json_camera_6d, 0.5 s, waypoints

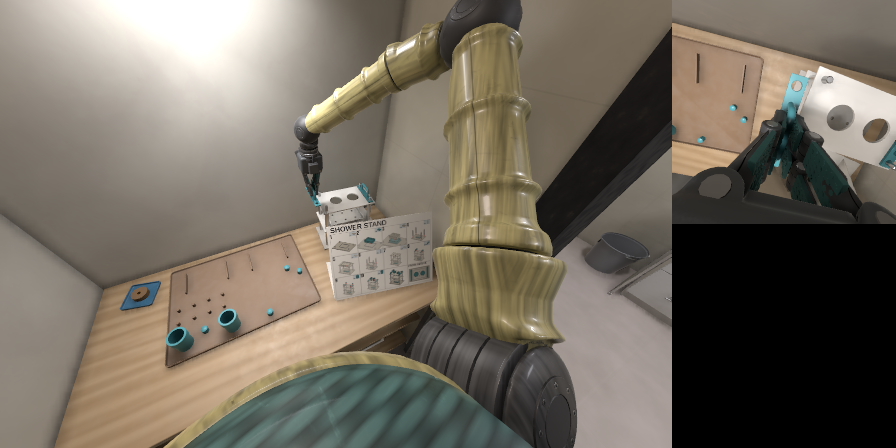R -93 -138 883, 0 73 68, 93 -25 28, 7. Base. Head -36 43. Camera 828, 0 -73 -68
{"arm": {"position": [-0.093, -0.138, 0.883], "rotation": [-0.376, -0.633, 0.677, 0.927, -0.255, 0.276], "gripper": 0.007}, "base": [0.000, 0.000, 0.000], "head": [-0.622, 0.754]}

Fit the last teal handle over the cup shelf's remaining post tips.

{"arm": {"position": [-0.056, -0.154, 0.923], "rotation": [-0.327, -0.651, 0.685, 0.945, -0.223, 0.239], "gripper": 0.000}, "base": [0.000, 0.000, 0.000], "head": [-0.620, 0.753]}
